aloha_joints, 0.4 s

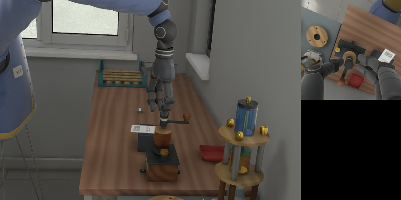R joints 138 39 -129 108 -74 31 36, 719 -286 244, 0 0 -100, -42 91 0, 38, tips 0 -31 177, 15 29 178, -15 29 178. Torso joints 531. Base. Camera 703 -1702 737, -1 95 -31, 100 3 6
[2.405, 0.686, -2.257, 1.894, -1.289, 0.546, 0.632, 0.25, 0.000, -0.031, 0.177, 0.015, 0.029, 0.178, -0.015, 0.029, 0.178, 0.531, 0.000, 0.000, 0.000]

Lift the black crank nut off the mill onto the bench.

[2.402, 0.684, -2.257, 1.890, -1.288, 0.544, 0.630, 0.25, 0.000, -0.031, 0.177, 0.015, 0.029, 0.178, -0.015, 0.029, 0.178, 0.531, 0.000, 0.000, 0.000]
